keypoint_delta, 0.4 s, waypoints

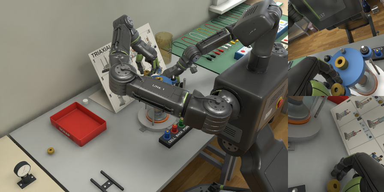R 137 950 1264, 0 100 0, -99 0 -14, 38, tips 15 21 125, 24 73 125, 6 73 125, -10 40 66, -21 39 59. L 16 738 1106, -2 100 -1, -97 -2 23, 19, tips 15 -29 124, 24 -63 125, 6 -65 125, -10 -43 56, -22 -42 51. Base. Camera 965, 0 62 79, 100 -1 0

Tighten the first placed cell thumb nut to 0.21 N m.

R500500500499500500499500500t500499499i501500500m500500500r500500499l500500500 L499500501526501511477500488t500477492i498513496m500512495r500501501l500500500 B500500500
